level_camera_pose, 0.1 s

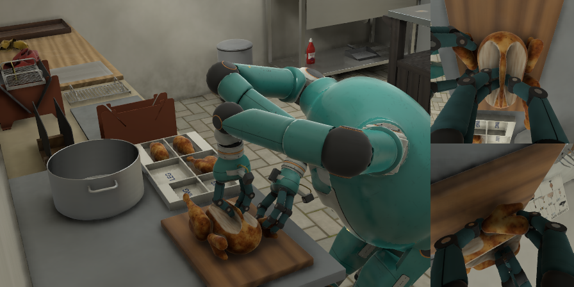R 75 741 1121, -51 61 -60, 41 -44 -80, 51, tips 0 -38 145, 12 32 146, -12 28 145. L 3 691 1113, 0 100 -1, -90 0 -45, 0, tips 0 6 144, 12 -7 146, -12 -7 146. Base. Camera 804, -3 42 91, 100 6 0
R519685530449561440541456420051t500500500i500500500m500500500 L501673528500600499410500455000t500500500i500500500m500500500 B500500500

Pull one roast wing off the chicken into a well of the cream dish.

R519685531449560439540454421035t500533490i500473493m500481495 L501673528500600499410499456000t500477487i500526484m500520490
